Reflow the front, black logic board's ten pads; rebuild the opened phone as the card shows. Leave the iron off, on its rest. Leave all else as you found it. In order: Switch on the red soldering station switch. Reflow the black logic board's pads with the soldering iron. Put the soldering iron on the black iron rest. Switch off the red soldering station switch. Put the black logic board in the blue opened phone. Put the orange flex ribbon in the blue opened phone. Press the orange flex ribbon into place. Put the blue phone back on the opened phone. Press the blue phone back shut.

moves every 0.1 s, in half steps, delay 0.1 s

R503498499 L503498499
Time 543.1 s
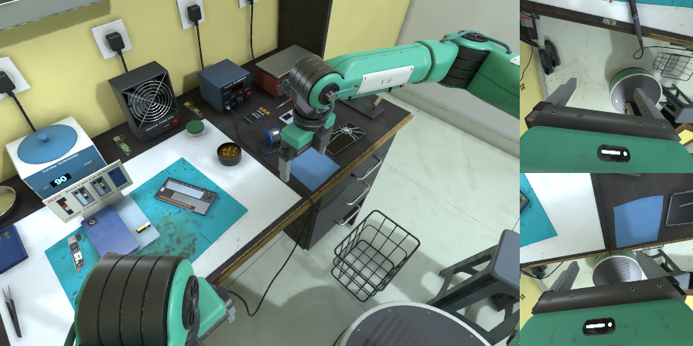C550 R525630359501600500574500567110e609587396 L476619267500600500574500567110e479577175

B502504502
B508514508
B515528515
B521541521
B525549526
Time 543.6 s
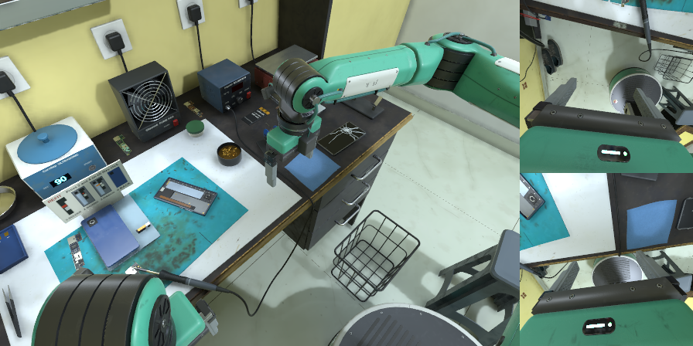C550 R514630355500600499572500569110e600587395 L468618260500600499572501569110e475577171

B526551527
B525549527
B522543523
B516532517
B510519510
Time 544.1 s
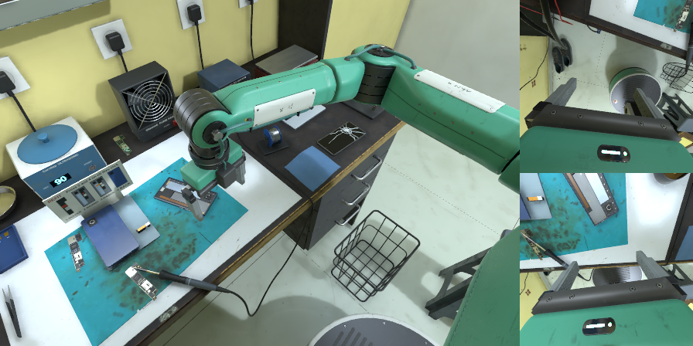C550 R477630336501600500565499576110e559587384 L439619238501600500566500575110e456577149

hold
hold
hold
hold
hold
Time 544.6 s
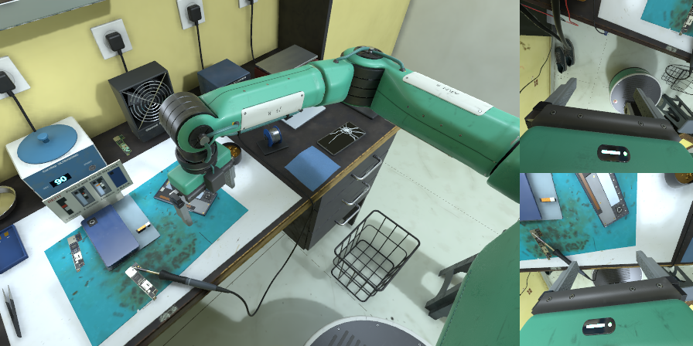C550 R474630334501600500565500576110e552587382 L438618235500600500565500576110e452577145

hold
hold
hold
R508500524503500504500 L498504526509510504500
R512502553505502507500 L492512556517520506500
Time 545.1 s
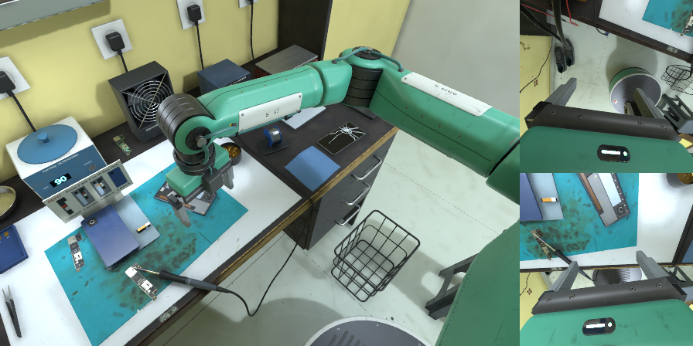C550 R473630334501600500565500576110e552587382 L437619236500600500565500576110e452577145

R518506580511504510500 L490516584526530511500
R524508597512504512500 L488518601531538513500
R525506602513504513500 L487518607535542515500
R524506604513504513500 L486518609535542515500
R523506603513504513500 L489518608536540513500e475500541
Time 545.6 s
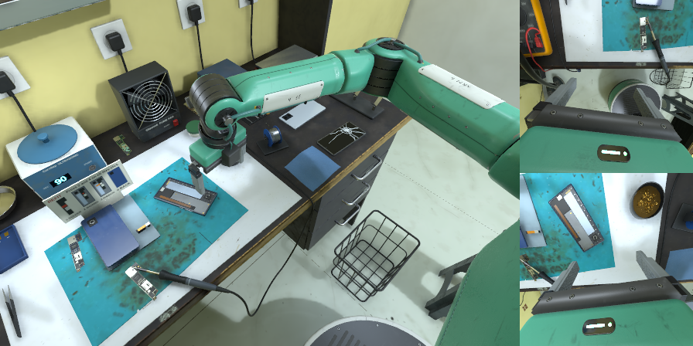C550 R478632357491599510567499574110e565587390 L433624260494596527586491550110e447576152

R524506604513504513500 L489518608536540513500e475500541
R525506606513504513500 L488516610538542514500
R526506605513504513500 L488516610538542514500
R525506602513504513500 L490516605535540515500
R524504604513504513500 L490516600535538515500
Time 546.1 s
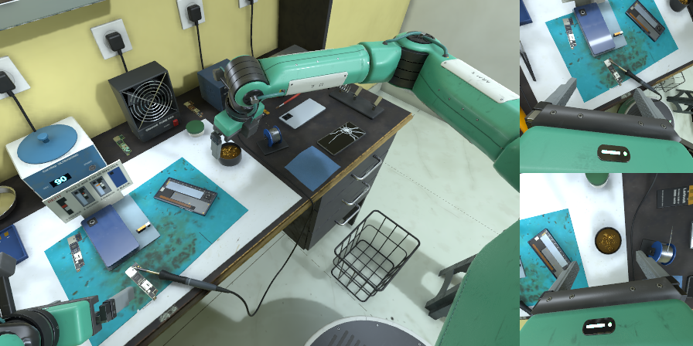C550 R484634385479595522570499571110e583588398 L429630289500582557599493511110e440578164

R524506604513504513500 L493510581530530512500
R524506604513504513500 L496508558521522508500
R525504602513504513500 L499502529512510504500
R525502602513504515500 L500498509
R526504600513504515500 L502496501502500501500e498494508
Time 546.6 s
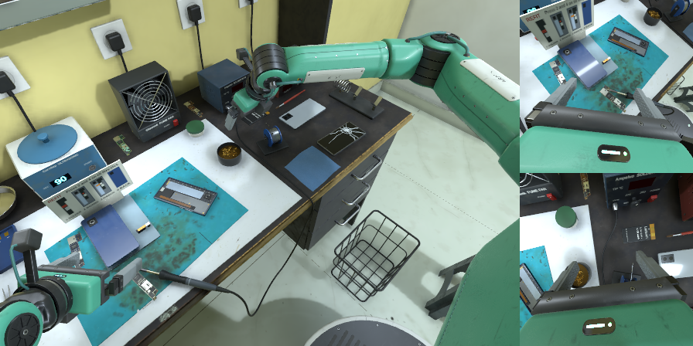C550 R490636413469589534573499569110e599590401 L428633304507571570600500490110e436583174

R524504595513504513500
R518504576511502510500
R514502554508502506500 L501500498
R507498526504502504500
hold
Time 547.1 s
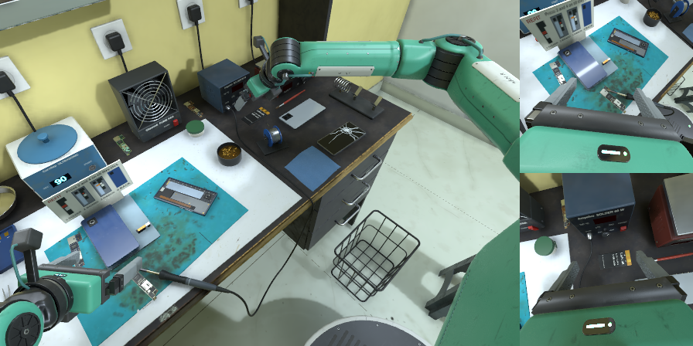C550 R495638433462582542574500567110e608592402 L428632305507570571599500490110e436582174

hold
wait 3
L504496497
R502496496
hold
hold
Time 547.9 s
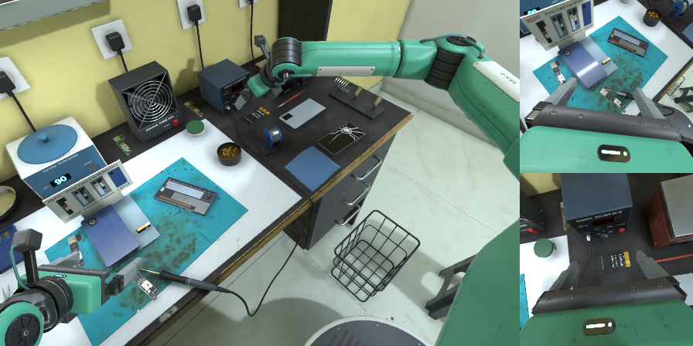C550 R495638433462582543575500567110e609592402 L428632304507570571599500490110e436582174

hold
R502510523494500495460
R502522550487500487460
R502530572480500481460
R502534577478500480460
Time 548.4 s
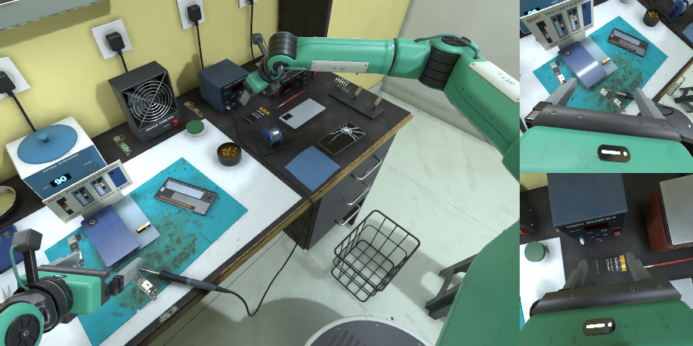C550 R495641440467587537575500567063e606592401 L428632304507570571600500490110e436582174

R503534557485500486460
R501532530492500494466
R500522513
R498510508
R495500506
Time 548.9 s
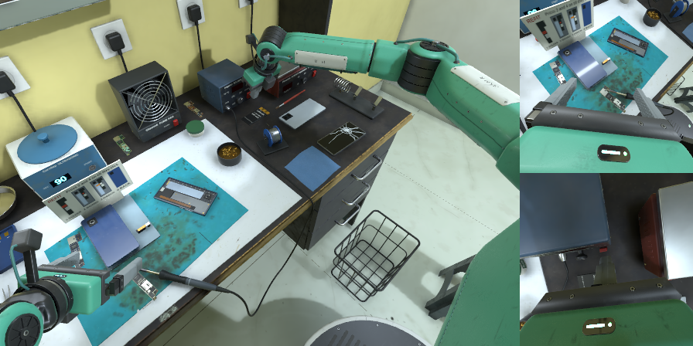C550 R494649451474593528575501567000e595594400 L428632304507570571599500490110e436582174

R493498505
R496498504
hold
hold
hold
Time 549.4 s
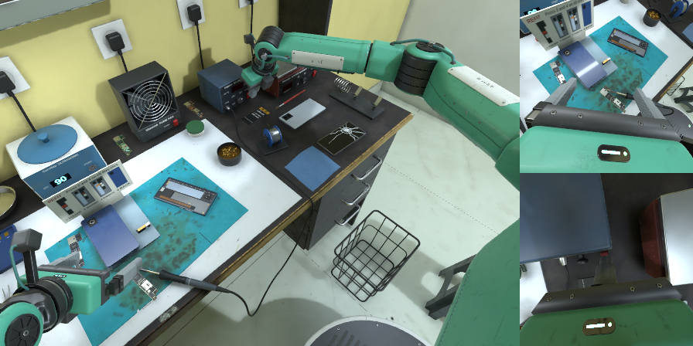C550 R493649452474593528574501567000e593594399 L428632304507570571599500490110e436582174

hold
R500498500
hold
R499498502
hold
R500496500500500500500
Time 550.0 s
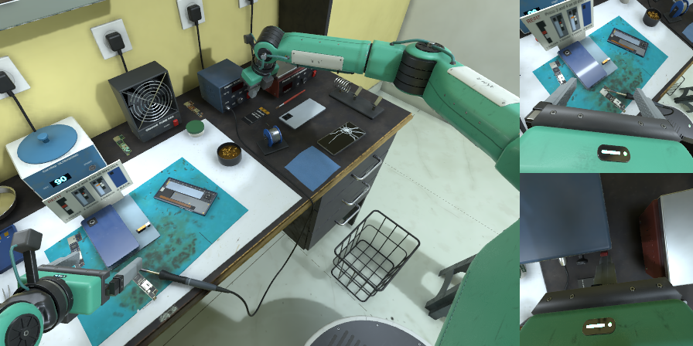C550 R493649453475593528575500567000e592594399 L428632304507570571599500490110e436582174

hold
hold
R500498500
R499498502
hold
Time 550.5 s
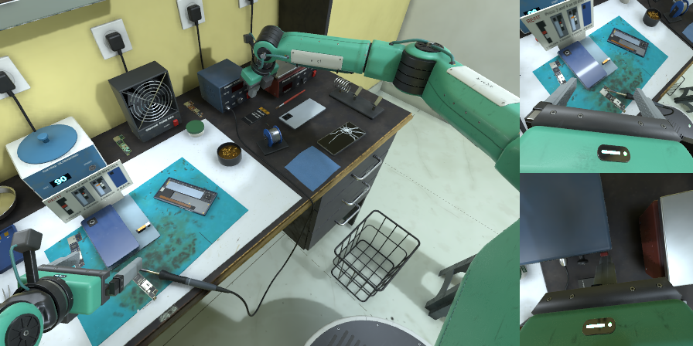C550 R493649453475593528574500567000e592594399 L428632304507570571599500490110e436582174

hold
hold
R509488491
R513474482
R509450469500498500500
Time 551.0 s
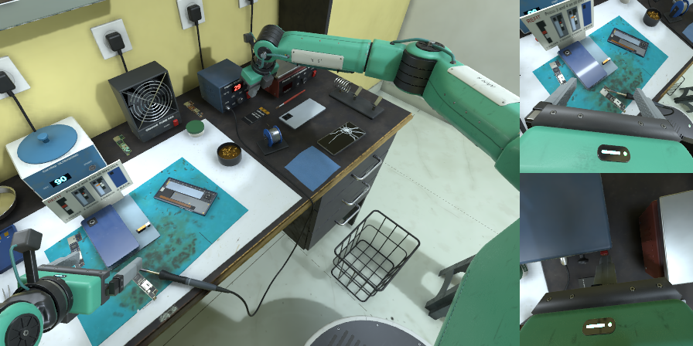C550 R493648452475593528574500567000e592594399 L428632305507570571599500490110e436582174

R497434452500496500500
R482438428500492500500
R471452410502488501500
R467464399502486501500
R469470395499486502540
